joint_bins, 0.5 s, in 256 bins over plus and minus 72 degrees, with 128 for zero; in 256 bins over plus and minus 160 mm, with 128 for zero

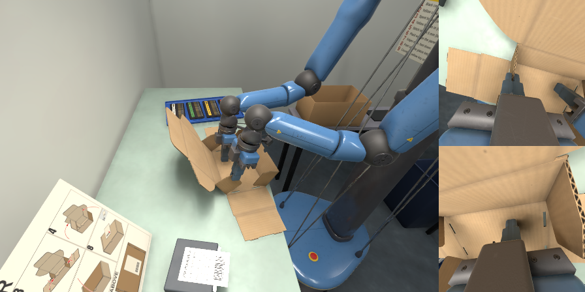R joints -13 16 72 10 -82 5, 536 -70 16, 8 19 -98, 14 -97 -18, 0. L joints -20 10 93 -8 -92 32, 523 88 87, 23 6 -97, 24 -97 -1, 3. Torso joints 742. Base. Camera 639 563 635, -9 -75 -65, -99 11 2

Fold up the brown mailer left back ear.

128 123 144 126 120 126 41 123 117 134 126 141 145 13 128 128 128 128
